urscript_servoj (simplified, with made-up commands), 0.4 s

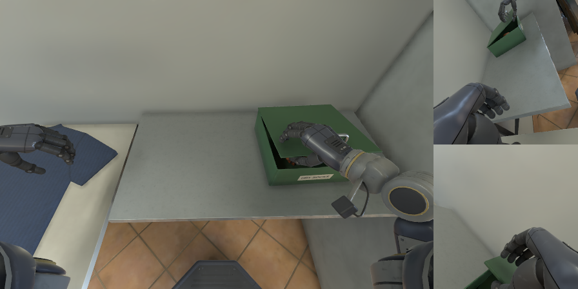R joints 107 37 -85 137 71 -59 -18, 400 -187 157, 48 30 -82, 70 43 57, 38, tips 16 20 124, 21 73 125, 4 73 125, -13 74 122, -27 76 109. L joints 90 68 -57 89 110 -106 -64, 354 398 152, 5 -13 -99, -38 92 -14, 53, tips 15 -13 125, 21 -80 125, 4 -81 126, -12 -81 122, -28 -83 109. Torso joints 549. Base. Head 0 52. Camera 106 0 544, 62 0 -78, 0 -100 0
right: servoj([1.8635, 0.6435, -1.4803, 2.3828, 1.2355, -1.0366, -0.3062])
right: rq_move(154)
right: set_thumb([0.016, 0.020, 0.124])
right: set_index([0.021, 0.073, 0.125])
right: set_middle([0.004, 0.073, 0.125])
right: set_ring([-0.013, 0.074, 0.122])
right: set_little([-0.027, 0.076, 0.109])
left: servoj([1.5751, 1.1831, -0.9968, 1.5482, 1.9236, -1.8517, -1.1098])
left: rq_move(114)
left: set_thumb([0.015, -0.013, 0.125])
left: set_index([0.021, -0.080, 0.125])
left: set_middle([0.004, -0.081, 0.126])
left: set_ring([-0.012, -0.081, 0.122])
left: set_little([-0.028, -0.083, 0.109])
set_torso([0.549])
set_base([0.000, 0.000, 0.0000])
set_head([0.0013, 0.9001])

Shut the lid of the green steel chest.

right: servoj([1.8475, 0.1644, -1.2896, 2.3820, 1.1139, -1.4423, -0.5739])
right: rq_move(159)
right: set_thumb([0.014, 0.023, 0.124])
right: set_ring([-0.012, 0.074, 0.122])
left: servoj([1.5766, 1.1819, -0.9967, 1.5504, 1.9236, -1.8518, -1.1097])
left: rq_move(113)
left: set_thumb([0.015, -0.012, 0.125])
left: set_index([0.020, -0.080, 0.125])
left: set_middle([0.004, -0.082, 0.126])
set_base([0.000, 0.000, 0.0003])
